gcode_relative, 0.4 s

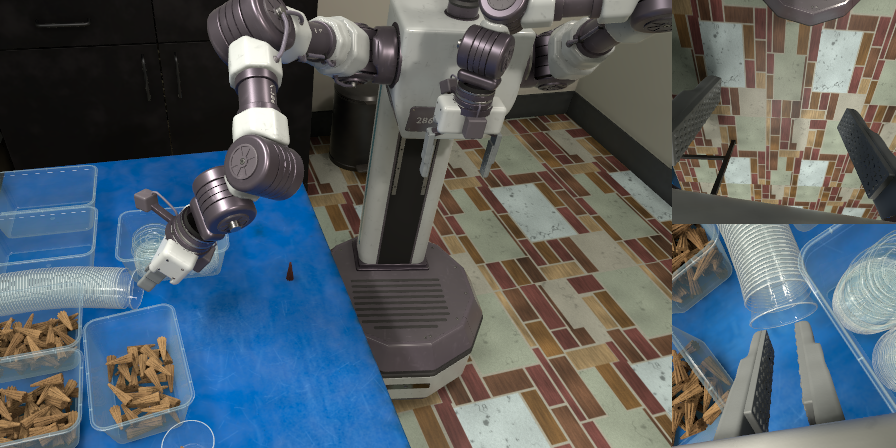R 506 -569 60, -12 -58 -81, -98 21 0, 20. L 307 -38 138, 0 0 -100, 0 100 0, 104. Camera 1132 -381 723, -75 12 -65, 9 99 8

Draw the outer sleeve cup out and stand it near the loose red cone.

T1 G91 G1 X-0.3 Y-1.8 Z-2.0
